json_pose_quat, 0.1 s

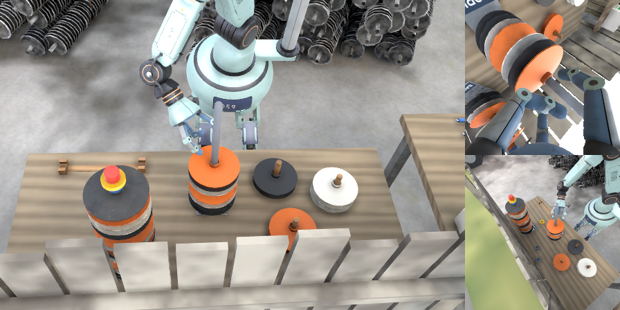R 394 -124 253, 59 53 -61, 45 40 80, 52, tips 0 28 102, 32 19 147, -32 19 147. Base. Camera 1224 -177 1335, -59 10 -80, 7 99 7
{"arm": {"position": [0.394, -0.124, 0.253], "rotation": [0.181, 0.367, 0.817, 0.406], "gripper": 0.052, "thumb": [0.000, 0.028, 0.102], "index": [0.032, 0.019, 0.147], "middle": [-0.032, 0.019, 0.147]}, "base": [0.000, 0.000, 0.000]}

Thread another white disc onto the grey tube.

{"arm": {"position": [0.367, -0.101, 0.259], "rotation": [0.175, 0.354, 0.823, 0.408], "gripper": 0.053, "index": [0.032, 0.018, 0.147]}}
